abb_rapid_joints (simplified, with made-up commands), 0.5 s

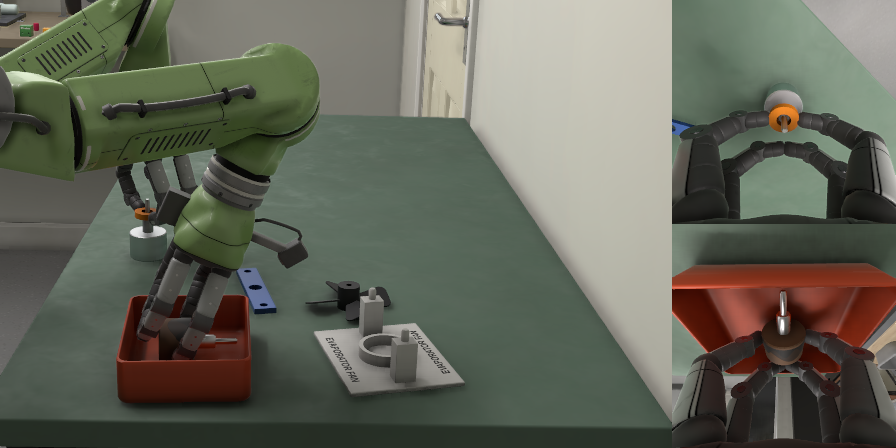R joints -42 40 32 20 136 145 -113, 416 177 887, -40 -7 -91, 17 -99 0, 40, tips 18 -28 146, 18 28 146, -18 7 146, -18 -5 146. L joints 48 -27 76 65 128 137 30, 344 493 898, 6 9 -99, -64 77 3, 24, tips 18 19 130, 18 -21 131, -18 -6 130, -18 7 130. Torso joints 708. Base. Camera 614 -730 1306, -4 95 -32, 100 5 3
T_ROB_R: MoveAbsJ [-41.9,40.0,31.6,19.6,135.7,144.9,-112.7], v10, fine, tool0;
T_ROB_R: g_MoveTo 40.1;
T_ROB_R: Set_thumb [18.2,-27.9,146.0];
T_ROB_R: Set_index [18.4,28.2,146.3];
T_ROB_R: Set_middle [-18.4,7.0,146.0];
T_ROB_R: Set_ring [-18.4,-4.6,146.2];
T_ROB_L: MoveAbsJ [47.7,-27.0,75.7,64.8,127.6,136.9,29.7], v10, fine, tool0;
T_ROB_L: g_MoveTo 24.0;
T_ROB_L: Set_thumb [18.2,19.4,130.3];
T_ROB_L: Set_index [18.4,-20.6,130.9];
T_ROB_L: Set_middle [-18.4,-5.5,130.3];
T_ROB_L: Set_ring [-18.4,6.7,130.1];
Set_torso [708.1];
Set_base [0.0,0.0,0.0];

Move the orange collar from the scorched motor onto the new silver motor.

T_ROB_R: MoveAbsJ [-41.9,40.2,31.2,19.8,136.0,144.6,-112.5], v10, fine, tool0;
T_ROB_R: g_MoveTo 58.2;
T_ROB_R: Set_thumb [18.2,-39.5,146.1];
T_ROB_R: Set_index [18.4,39.7,146.3];
T_ROB_R: Set_middle [-18.4,23.1,146.3];
T_ROB_R: Set_ring [-18.4,-20.9,146.5];
T_ROB_L: MoveAbsJ [47.8,-24.3,78.2,58.0,124.2,141.7,26.1], v60, fine, tool0;
T_ROB_L: g_MoveTo 39.7;
T_ROB_L: Set_thumb [18.2,28.4,131.8];
T_ROB_L: Set_index [18.4,-29.9,131.0];
T_ROB_L: Set_middle [-18.4,-20.4,130.4];
T_ROB_L: Set_ring [-18.4,21.0,130.3];
Set_base [0.1,0.1,0.0];
